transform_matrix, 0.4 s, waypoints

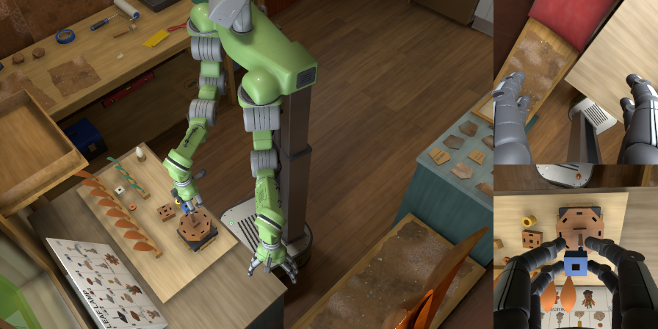R 376 175 223, 1 -2 -100, -24 97 -2, 23, tips 18 -20 147, 18 20 146, -18 22 147, -18 -22 147. L 236 536 189, 8 18 -98, 77 -64 -5, 126, tips 18 74 147, 18 -74 147, -18 -74 147, -18 74 147. Base. Camera 502 1039 1540, -23 -56 -80, -88 46 -6
right matrix: -0.971 -0.240 0.007 0.376 -0.240 0.971 -0.022 0.175 -0.002 -0.023 -1.000 0.223; gripper: 0.023; thumb: 0.018 -0.020 0.147; index: 0.018 0.020 0.146; middle: -0.018 0.022 0.147; ring: -0.018 -0.022 0.147
left matrix: 0.636 0.767 0.085 0.236 0.746 -0.639 0.184 0.536 0.196 -0.054 -0.979 0.189; gripper: 0.126; thumb: 0.018 0.074 0.147; index: 0.018 -0.074 0.147; middle: -0.018 -0.074 0.147; ring: -0.018 0.074 0.147
base: 0.000 0.000 0.000

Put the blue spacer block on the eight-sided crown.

right matrix: -0.966 -0.258 0.005 0.368 -0.259 0.966 -0.019 0.180 0.000 -0.020 -1.000 0.222; gripper: 0.024; index: 0.018 0.020 0.147; middle: -0.018 0.012 0.144; ring: -0.018 -0.012 0.144
left matrix: 0.636 0.767 0.085 0.236 0.746 -0.640 0.184 0.535 0.196 -0.053 -0.979 0.189
